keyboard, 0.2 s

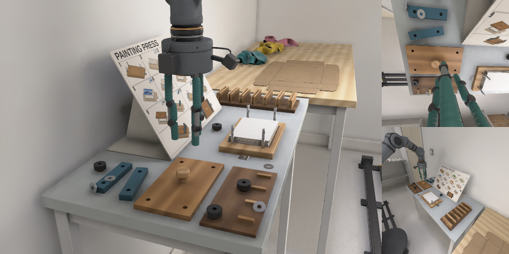R -10 302 713, 0 100 0, -41 0 91, 46. Base. Camera 416, -1 37 93, 100 2 0

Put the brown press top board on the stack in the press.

B 0 28 0.0
